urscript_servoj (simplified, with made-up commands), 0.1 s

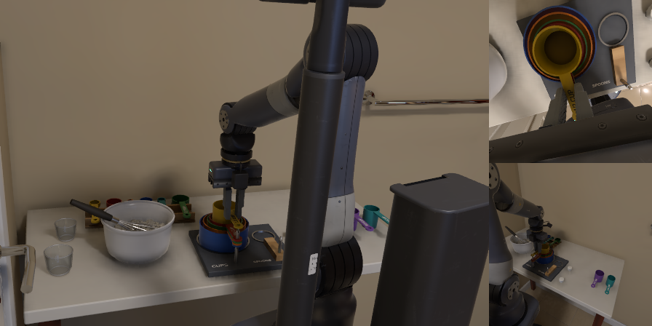R joints -2 9 109 0 63 15, 367 9 959, -1 0 -100, -23 -97 0, 15. Torso joints 445. Base. Camera -577 593 1491, 79 -51 -35, -52 -85 7
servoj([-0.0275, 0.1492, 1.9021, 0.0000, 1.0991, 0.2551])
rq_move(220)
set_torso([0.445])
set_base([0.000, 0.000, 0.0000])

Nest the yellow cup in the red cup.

servoj([-0.0301, 0.1561, 1.9131, 0.0000, 1.0809, 0.2576])
rq_move(236)
